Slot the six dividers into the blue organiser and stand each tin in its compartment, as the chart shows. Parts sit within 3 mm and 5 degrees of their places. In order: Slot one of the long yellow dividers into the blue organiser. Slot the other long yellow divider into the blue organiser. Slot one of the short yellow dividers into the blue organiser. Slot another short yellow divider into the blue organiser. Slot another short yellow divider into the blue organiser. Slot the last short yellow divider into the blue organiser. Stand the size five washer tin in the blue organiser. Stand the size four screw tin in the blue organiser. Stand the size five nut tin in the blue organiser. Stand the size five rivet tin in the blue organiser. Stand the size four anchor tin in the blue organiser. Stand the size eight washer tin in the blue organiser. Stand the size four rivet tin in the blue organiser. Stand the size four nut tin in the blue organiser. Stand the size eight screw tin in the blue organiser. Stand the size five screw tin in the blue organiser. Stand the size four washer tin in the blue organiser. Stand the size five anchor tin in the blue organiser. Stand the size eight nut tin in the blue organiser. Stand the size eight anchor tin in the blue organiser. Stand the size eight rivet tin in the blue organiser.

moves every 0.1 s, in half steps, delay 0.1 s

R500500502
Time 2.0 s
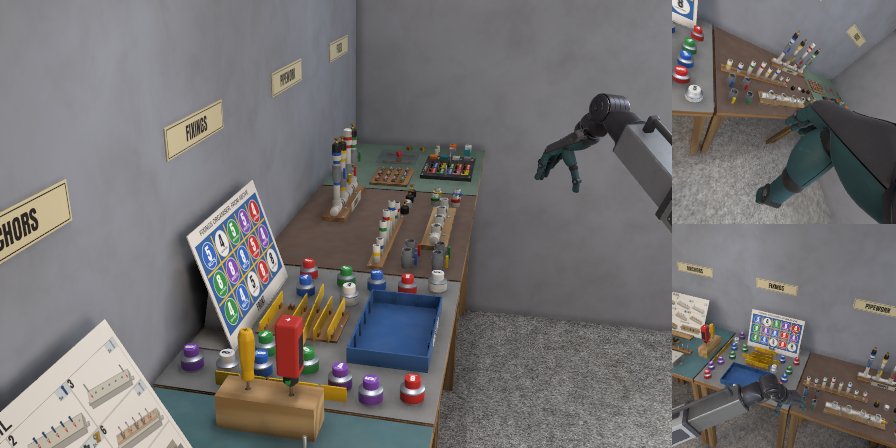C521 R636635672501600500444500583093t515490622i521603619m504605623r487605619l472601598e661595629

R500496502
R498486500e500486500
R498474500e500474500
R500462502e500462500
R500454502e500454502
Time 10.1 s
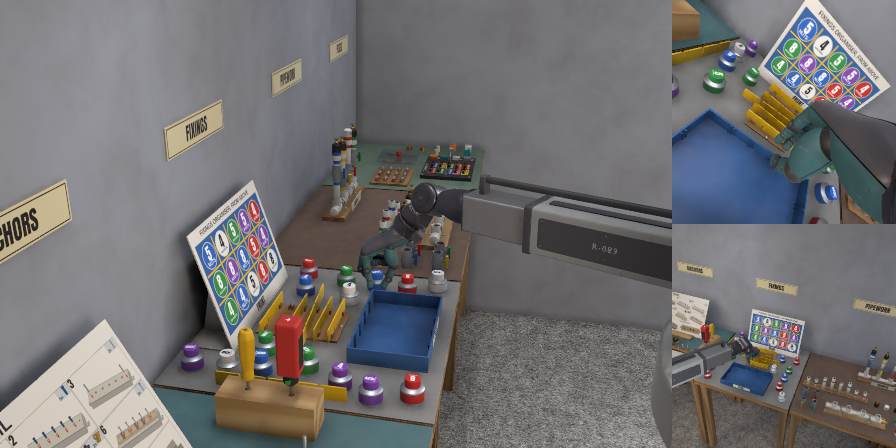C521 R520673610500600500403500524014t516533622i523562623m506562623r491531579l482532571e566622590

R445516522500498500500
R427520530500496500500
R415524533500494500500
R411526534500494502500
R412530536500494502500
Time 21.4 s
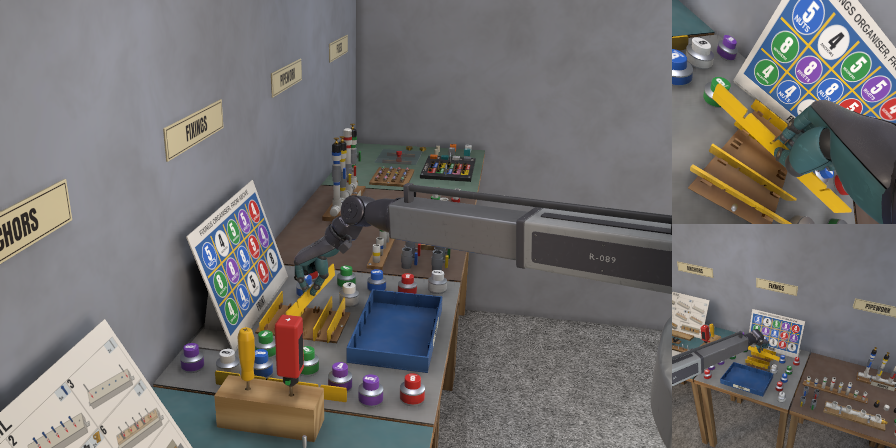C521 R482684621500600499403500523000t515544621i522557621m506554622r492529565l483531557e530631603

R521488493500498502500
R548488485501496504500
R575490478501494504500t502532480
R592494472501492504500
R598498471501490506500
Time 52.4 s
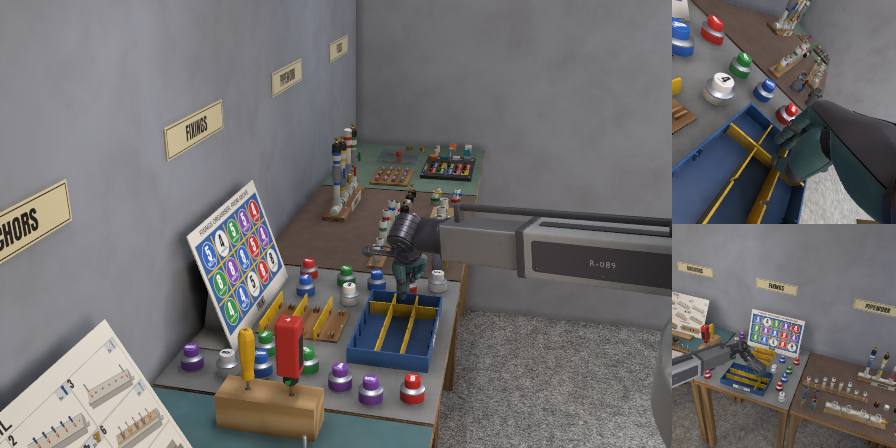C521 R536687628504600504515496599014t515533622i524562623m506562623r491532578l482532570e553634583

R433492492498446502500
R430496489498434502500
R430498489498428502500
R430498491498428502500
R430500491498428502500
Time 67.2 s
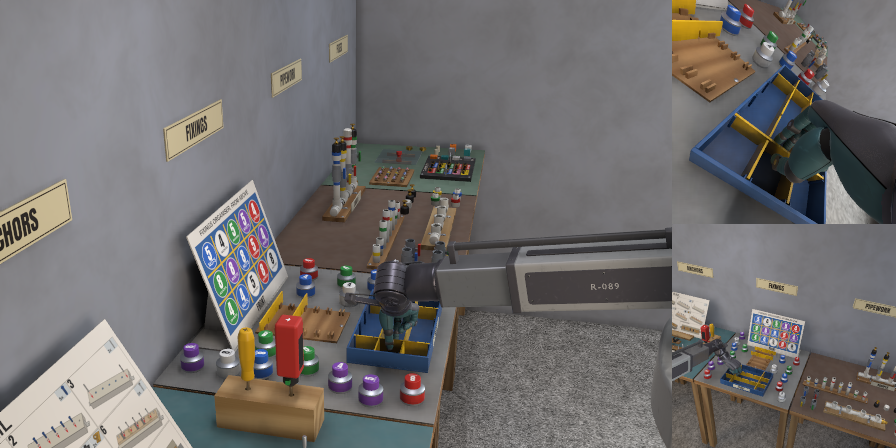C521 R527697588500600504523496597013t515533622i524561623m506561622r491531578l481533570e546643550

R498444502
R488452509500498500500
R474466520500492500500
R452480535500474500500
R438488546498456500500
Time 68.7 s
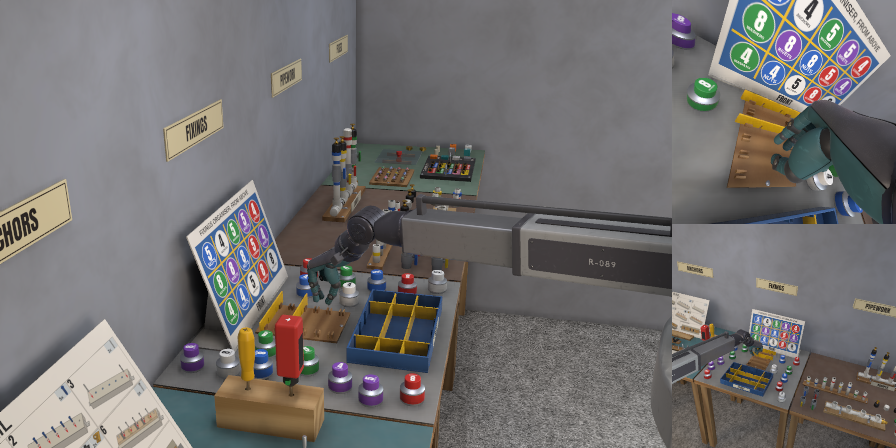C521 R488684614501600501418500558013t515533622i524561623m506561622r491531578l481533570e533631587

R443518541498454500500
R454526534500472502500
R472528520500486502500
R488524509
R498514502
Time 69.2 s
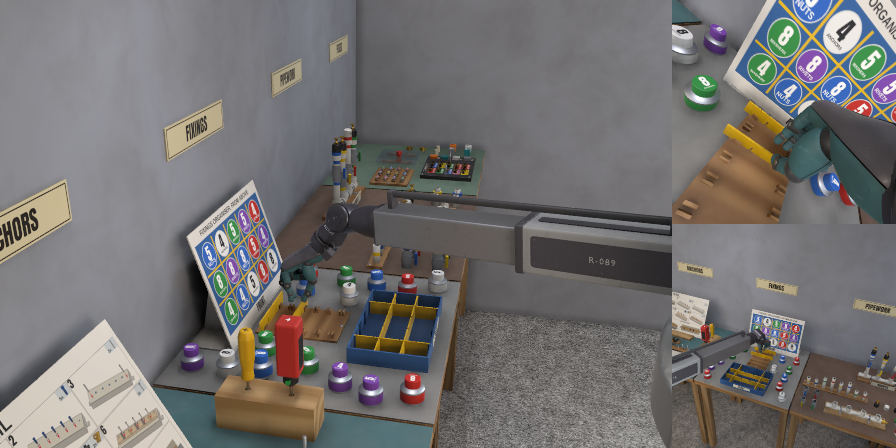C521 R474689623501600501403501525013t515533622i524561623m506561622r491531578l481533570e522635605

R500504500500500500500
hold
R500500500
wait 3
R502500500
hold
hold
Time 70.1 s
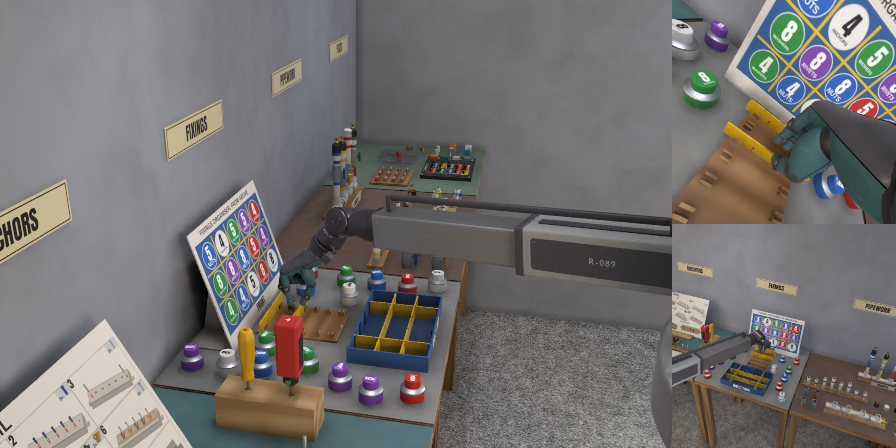C521 R474691623501600501403501525013t515533622i524561623m506561622r491531578l481533570e521637605

hold
R500510500
R498520500
R498528500
R500530502
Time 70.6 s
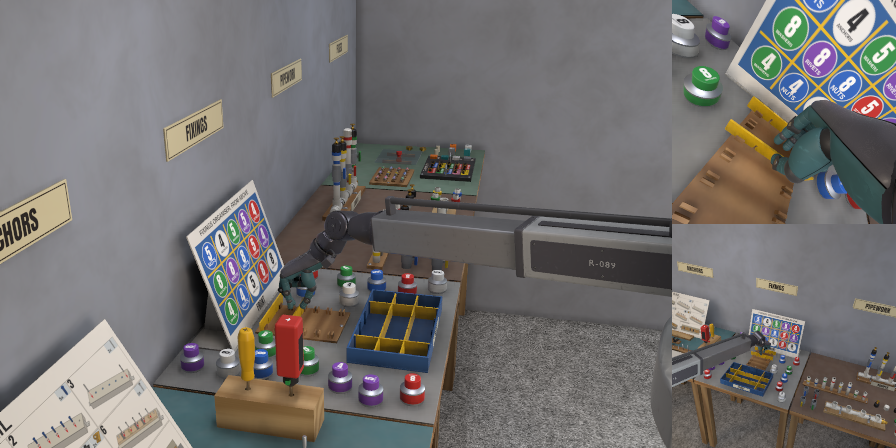C521 R474694623501600500403501525013t515533622i524561623m506561622r491531578l481533570e521639605

R500520502
R500510500t500502500i500498500l501500501
Rt500505500i500495499m500496501
Rt500505500i500495499
Rt500505500i500495499m500495500
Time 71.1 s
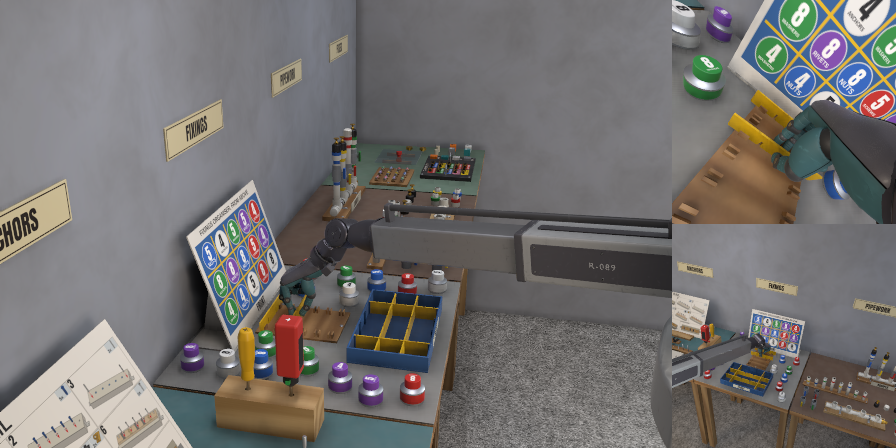C521 R474698623501600501403501525007t515536622i524558622m506559623r491531578l482532570e521643605

Rt500504500i500495499m500494500
Rt500504500m500494500
Rt500503498i499498499m500499499
Rt501509496i498497499m500498498r500500497l501500499
Rt502513493i498495498m500496496r500499496l501499496
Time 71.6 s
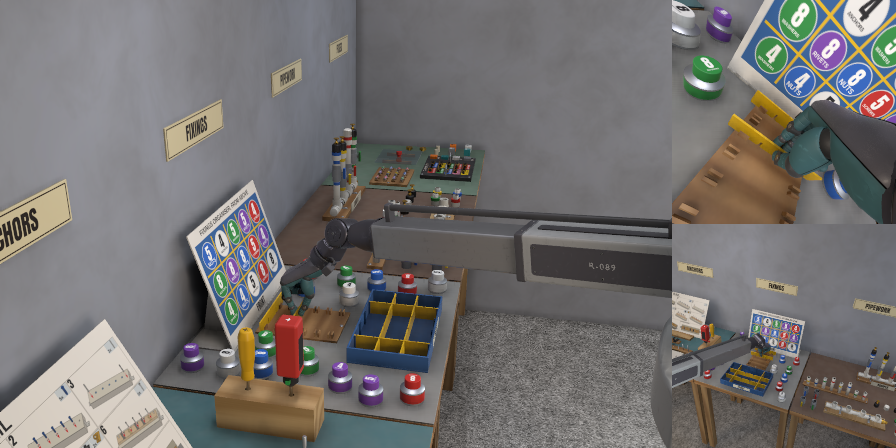C521 R474698623501600501403501525000t515539622i524554621m506555623r491531578l482532570e521643605

Rt502513495i499494498m500494497r500499496l502499496
Rt501512495i499493498r500499496l502499496
Rr500499496l501499496
R500496502r500499496l501499496
R500482502i498494498r500499496l501499496
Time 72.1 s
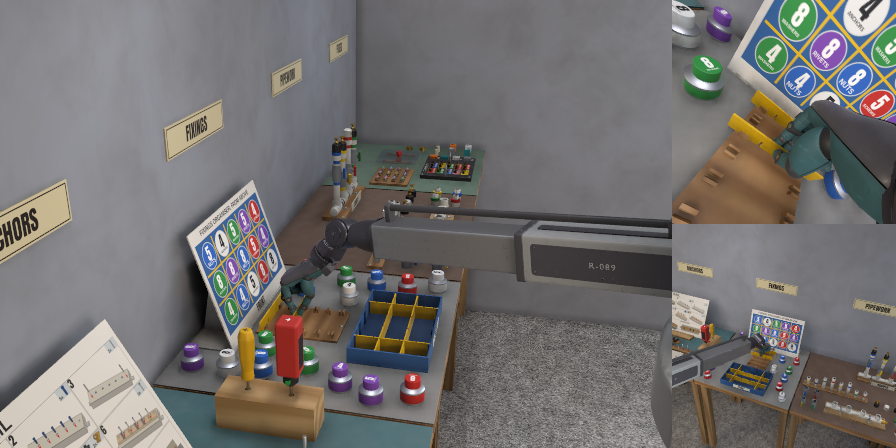C521 R474698623501600501403501525000t515541621i524554621m507554622r492530572l483531563e521643605

R500466500m499495497r500499496l501500496
R504450499r500499496
R512442499500496500500r500499496
R536450496500482500500r500500496l500501498
R561464491500466500500
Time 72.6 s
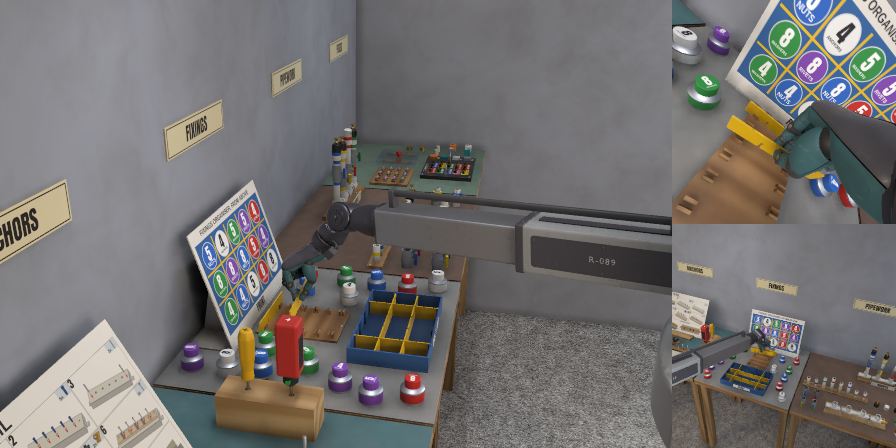C521 R476686623501600501402500522000t515541621i523554621m506555622r492528567l484530558e523634605

R578482489498448500500
R581492488498432500500r500500497
R584498490500426498500
R583500488500426498500
R581500488498424498500
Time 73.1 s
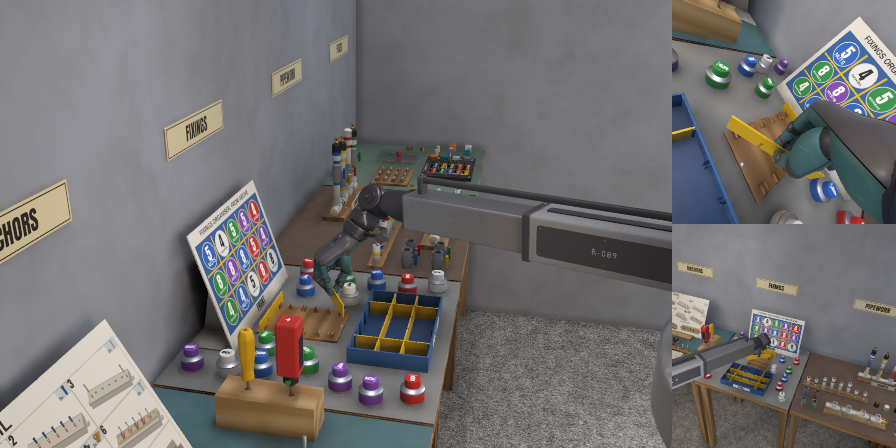C521 R497683620501600501405501468000t515541621i523554621m506555622r492528564l483531556e539630614

R581500488498424498500
R584502490498426498500
R583502488498426498500
R581502488500430498500
R578504489500436498500
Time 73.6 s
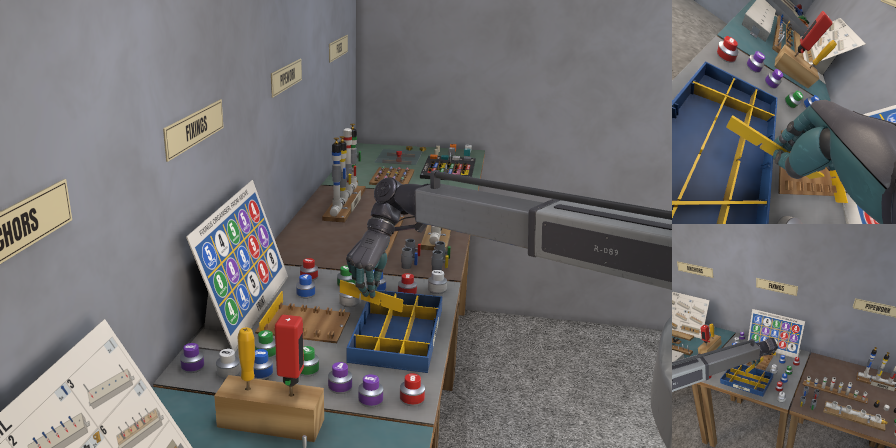C521 R519683617500600501448500415000t515541621i523554621m506555622r492528564l483531556e547630623

R570510491499454496500
R558514492497472497500
R536520494
R516522499500496498500
R504516501
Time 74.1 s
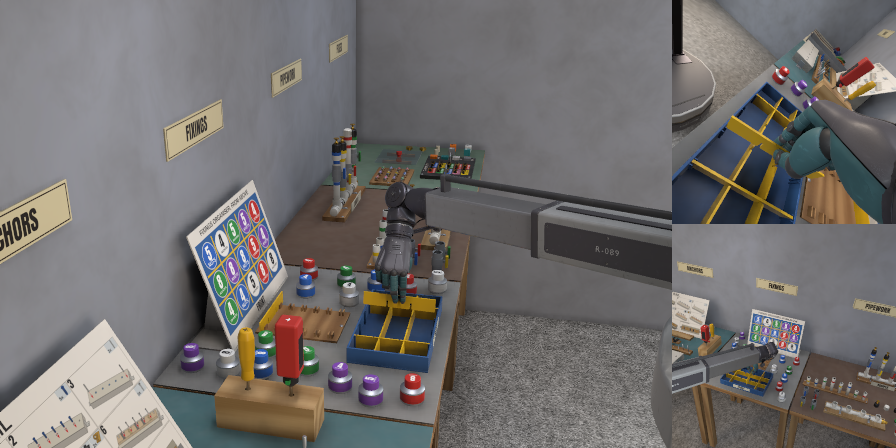C521 R534686615500600500475500403000t515541621i523554621m506555622r492528564l483531556e553632624

hold
hold
hold
R498502500499506496500
R498506500499510494500
R498508502
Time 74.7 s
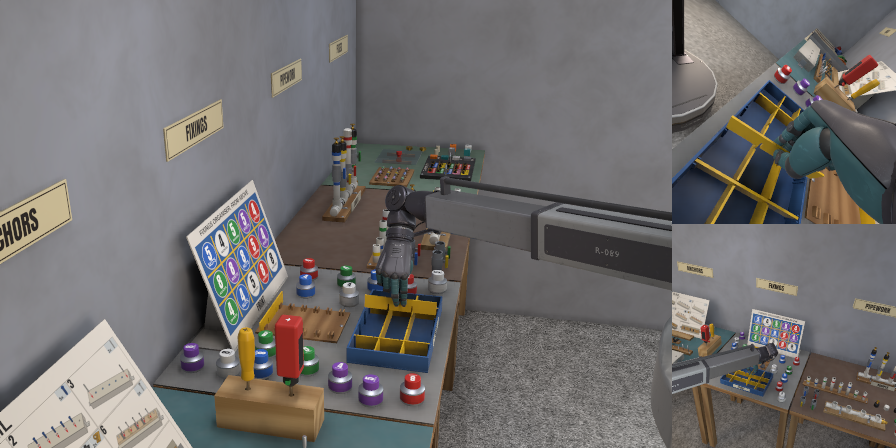C521 R534688615502600500474500404000t515541621i523554621m506555622r492528564l483531556e553634624

R498508502
R500506500
hold
hold
hold
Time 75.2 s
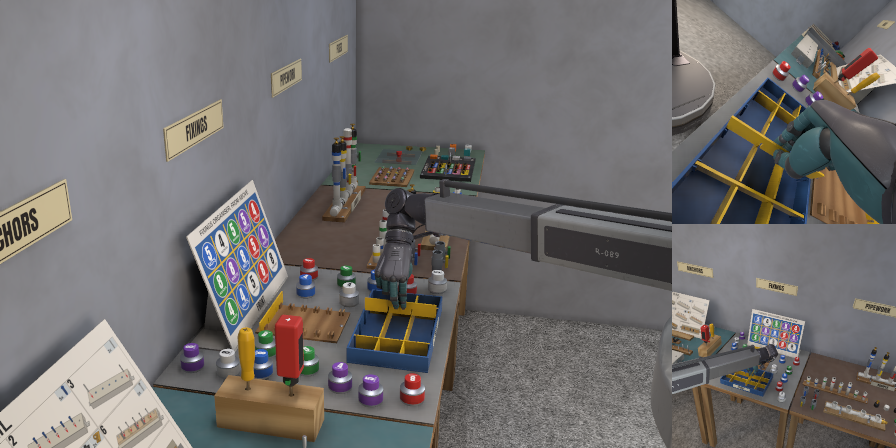C521 R534689615503600500471501404000t515541621i523554621m506555622r492528564l483531556e553636624

R498500500
R498502500500502498500
R498508500
R500512500
R500512500
R500510500
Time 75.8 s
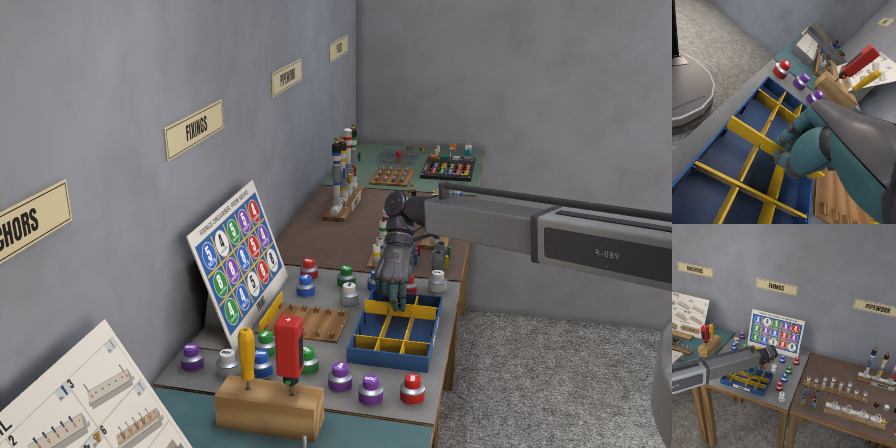C521 R534691615504600499470501404000t515541621i523554621m506555622r492528564l483531556e553637624

hold
hold
hold
R498510500
R498522500
R500526502t503511495i499495498
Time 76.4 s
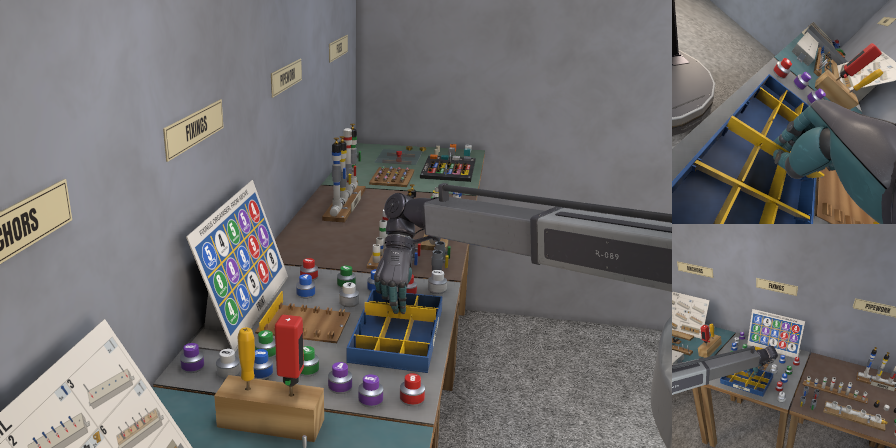C521 R534693615504600499470501405000t515541621i523554621m506555622r492528564l483531556e553639624

R500524502
R500518500
R500512500t502509497i499496499m499496498
Rt500503499i500499500m500499500r500500499
Rt499500500i500501500m500501500r500500499
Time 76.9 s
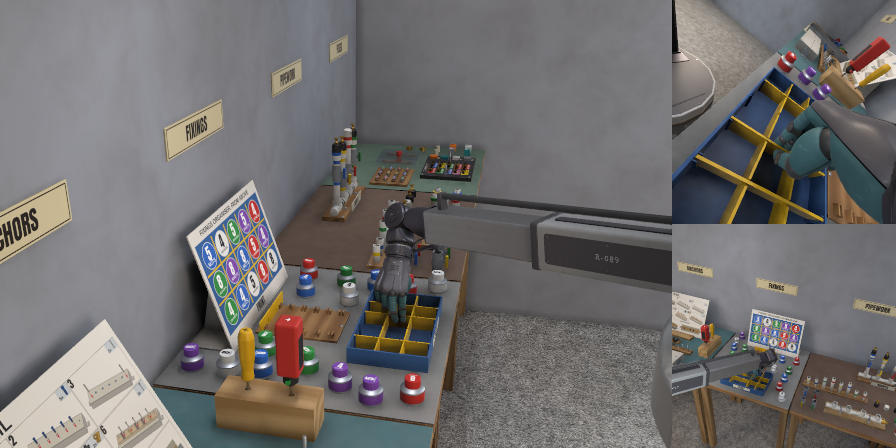C521 R534698615504600499470501404000t515540621i523554621m506555622r492528564l483531556e553644624

Rt500499500r499500500
Rm500501500r499500500
Rt500499500i500501501m500501500r500500499
Rt500497500i500503501m500503500r500500499
Rt500495500i500507502m500505500r500500503l500499504
Rr500501506l499500505
Rl499501509
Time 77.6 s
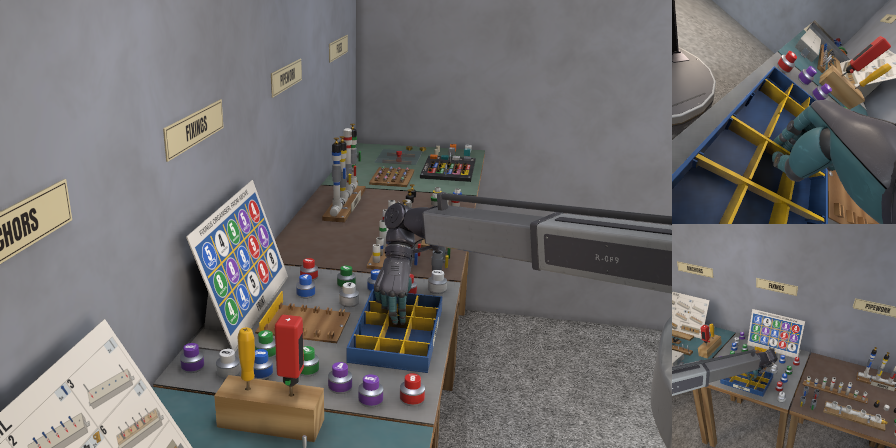C521 R534699615504600499470501404008t515536622i524558622m506559622r492528566l483531557e553644624

Ri500501500r499503506l500501506
Rr499501504l500501504
Rr499501503l500501503
Rr500501503
Rr500501503l500501502
R498498500l500501502
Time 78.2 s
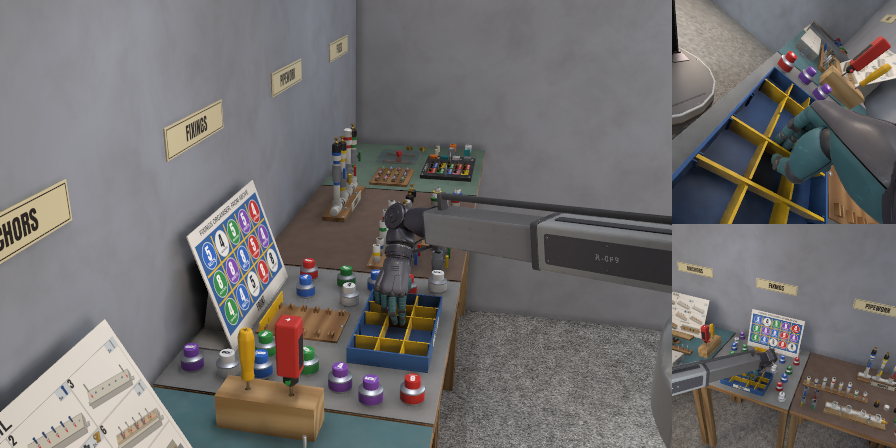C521 R534698615504600499470501404013t515534622i524562623m506561622r491531576l482532567e553644624

R498486500r500500502l500500504
R500472500
R500454500l500500501
R500442500l501500501
R500450500501500504500
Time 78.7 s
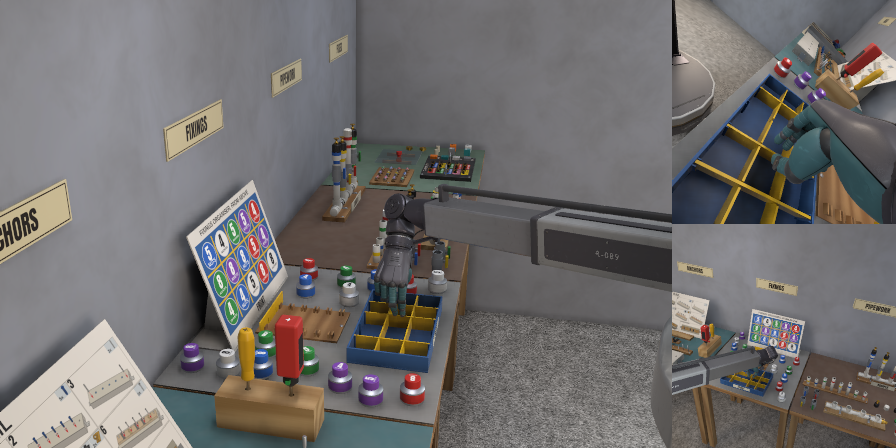C521 R534691615504600500470501404013t515534622i524562623m506561622r491531578l482532570e553638624

R500468500501500506500
R500484502
R500496502500500502500
hold
hold
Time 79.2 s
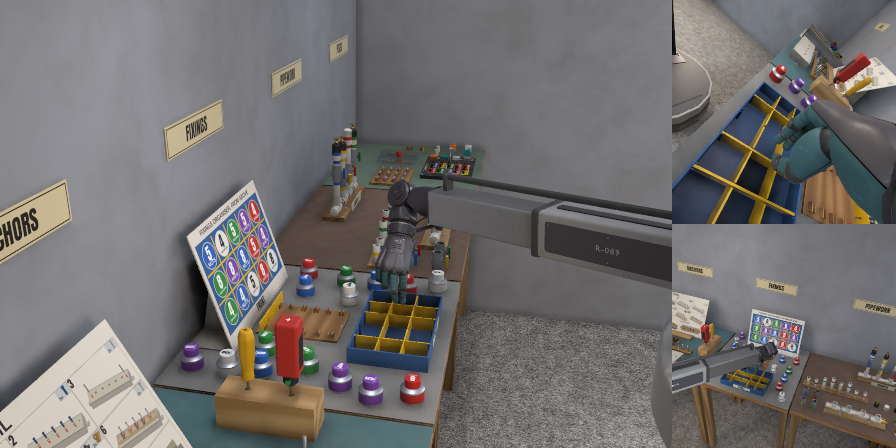C521 R534685615500600500470501405013t515534622i524562623m506561622r491532579l482532571e555631624

hold
B502494504
B505482510
B508470517
B511460524
B514451529
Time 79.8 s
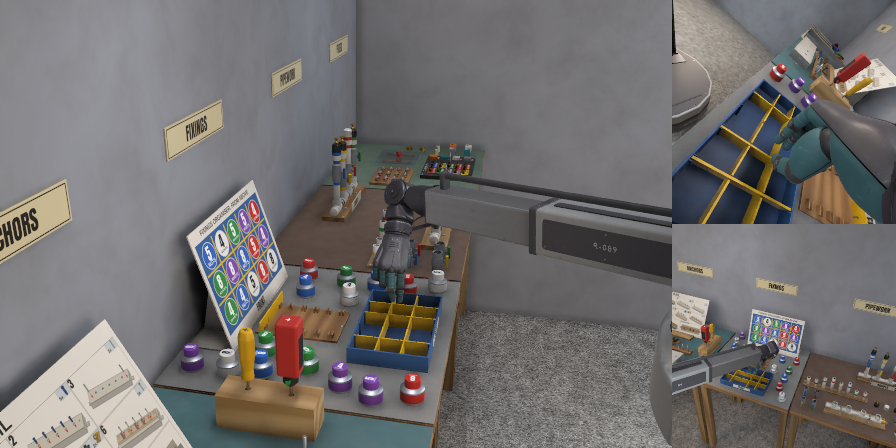C521 R532685618501600501473501404013t515534622i524562623m506561622r491532579l482532571e553632628

B516444533
B517440536
B517439537
B517441535
B516445533
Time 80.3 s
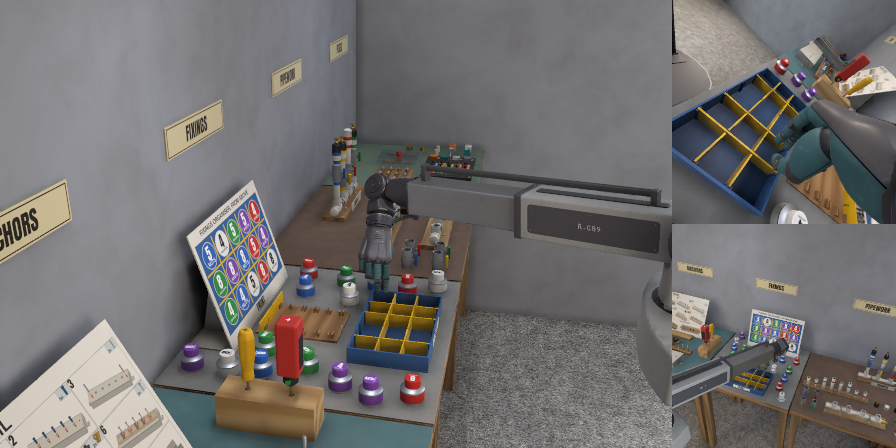C521 R524685631500600500485500401013t515534622i524562623m506561622r491532579l482532571e543632643

B514451529
B511460524
B508471517
B505483510
hold
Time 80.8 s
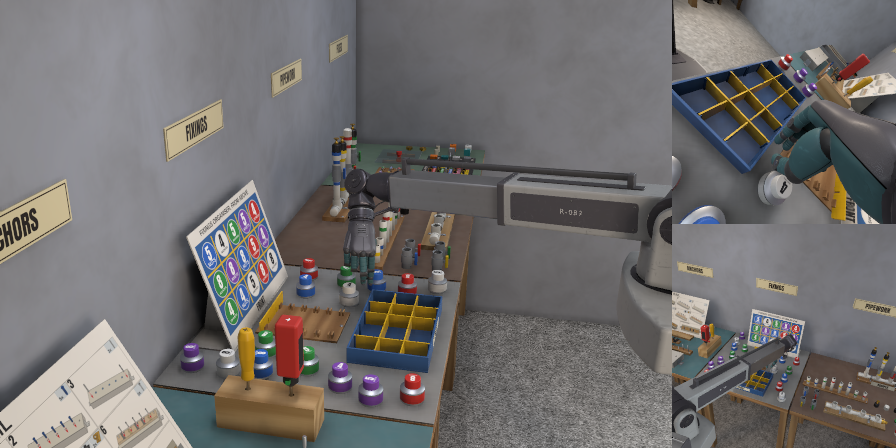C521 R516685641500600500495500400013t515534622i524562623m506561622r491532579l482532571e533632654

hold
hold
hold
hold
hold
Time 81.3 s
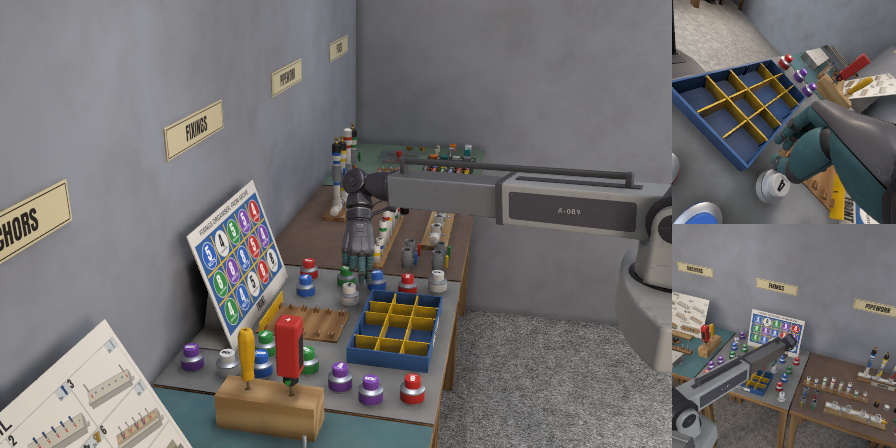C521 R515685641500600500496501400013t515534622i524562623m506561622r491532579l482532571e533632655

hold
R483498498500504500500
R466496493500510500500
R444496488500528500500
R432498486500548500500
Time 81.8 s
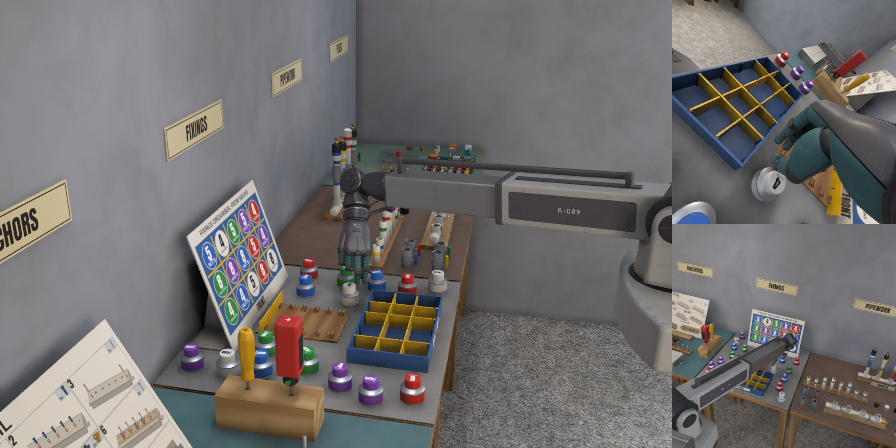C521 R512684640501600501492501400013t515534622i524562623m506561622r491532579l482532571e530631654

R428500487500564500500
R429500485500572502500
R431498484500576502500
R432498486500576502500
R432500486500576502500
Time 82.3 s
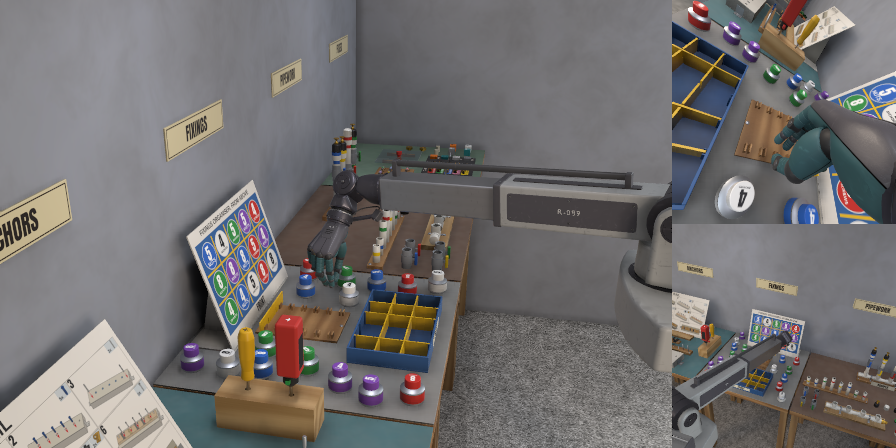C521 R493684636502600501439501421013t515534622i524562623m506561622r491532579l482532571e527631647

R432500486500576502500
R432500486500576502500
R432500486503574503500
R431502484503574503500
R431506484502572502500
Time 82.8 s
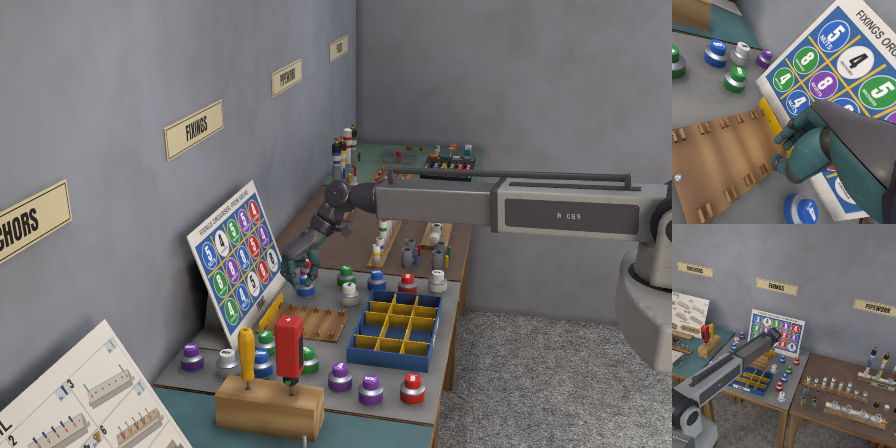C521 R475684632502600500402502478013t515534622i524562623m506561622r491532579l482532571e523631631

R433516486500558502500
R442524488500542502500
R464526494502524502500
R483524498
R496516501
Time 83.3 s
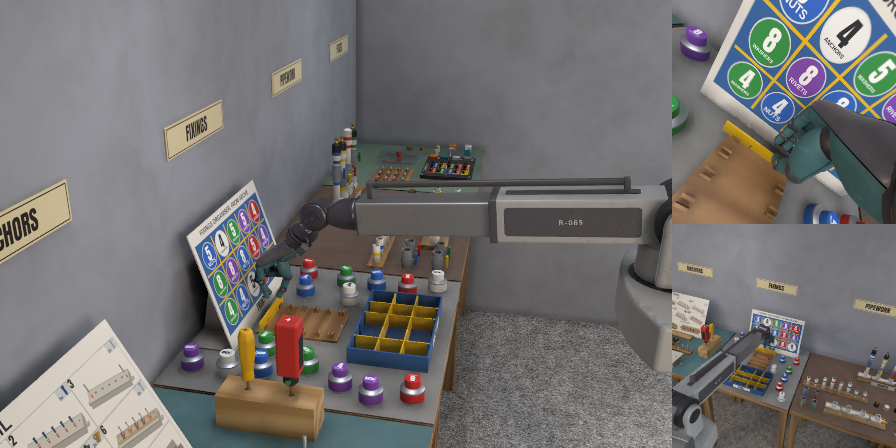C521 R459689628501600500403501524013t515534622i524562623m506561622r491532579l482532571e510635617

hold
hold
hold
R498504498
R497508495
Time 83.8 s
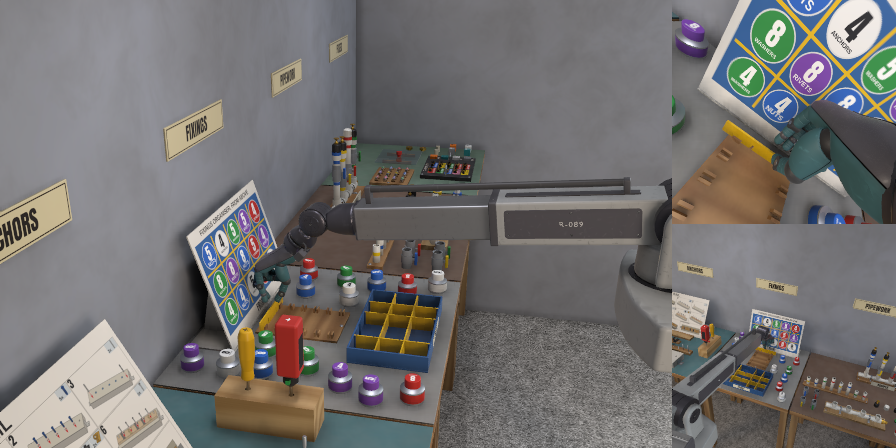C521 R459691628501600501403500524013t515534622i524562623m506561622r491532579l482532571e510637617

R497512497
R500514500
R500520500
R500526500
R498522500
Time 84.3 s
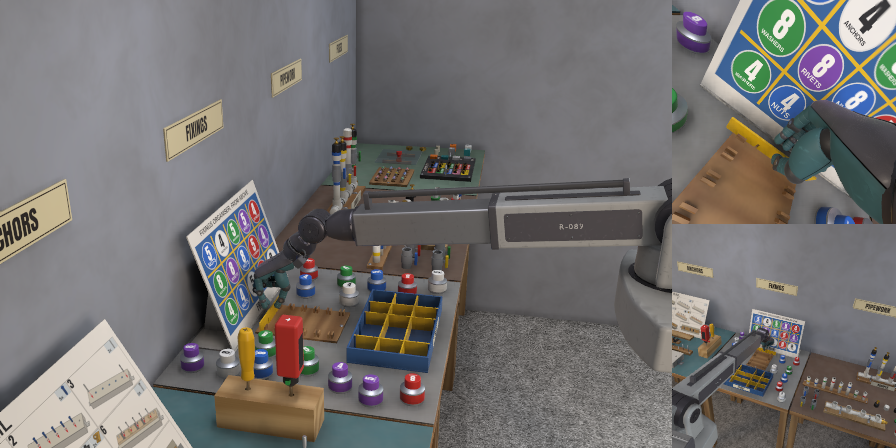C521 R458695627501600501403500524013t515534622i524562623m506561622r491532579l482532571e509640616

R500512502t500501500i500501500m500499500
R500504502t500504501i500498500m500496501
hold
Rt500504500m500495500
R500500500t500505500i500497500m500494500
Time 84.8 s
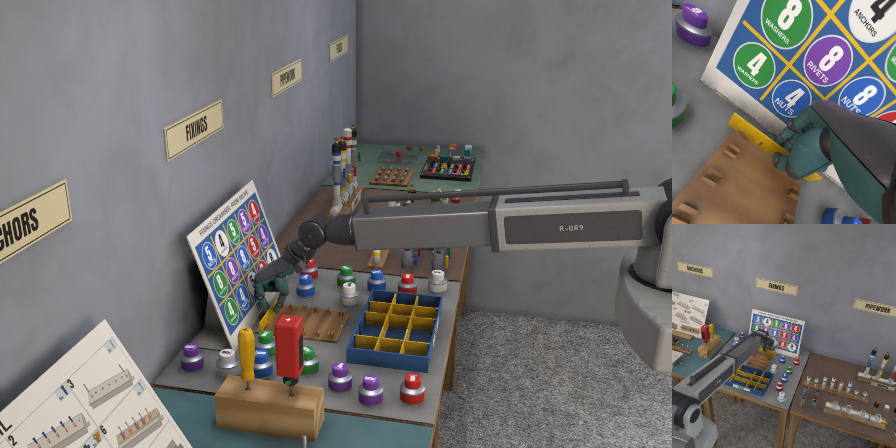C521 R458698627501600501403500524007t515537622i524560622m506558623r491532579l482532571e509643616

Rt500505500i500496499m500494500
Rt500503500i500495499m500498500
Rt500500499i500496499m500500499
Ri500497499
Rt501504498i500501500m500496498
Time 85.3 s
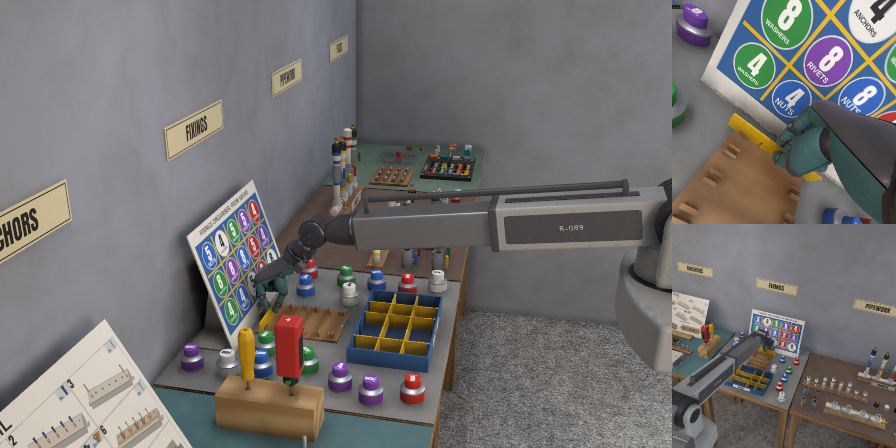C521 R458698627501600501403500524001t515539623i524555621m507555624r491532579l482532571e509643616

Rt501510497i499499500m499494498r500499497l500500498
Rt502515495i499496499m499492497r500499496l501499496
Rt502515494i499494498m499491496r500499496l502499496
Rr500499496l502500496
R500496500m499490495r500499496l502500496
